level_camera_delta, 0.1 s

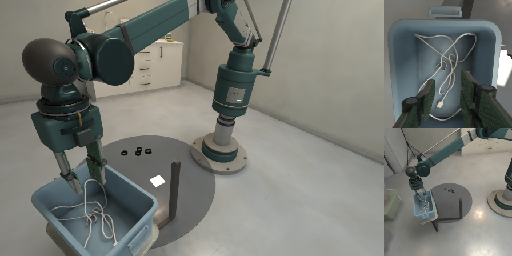R -247 392 339, 0 100 0, 54 0 84, 42. Camera 582, 5 51 86, 99 -10 0

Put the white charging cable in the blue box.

R484456500500500500540
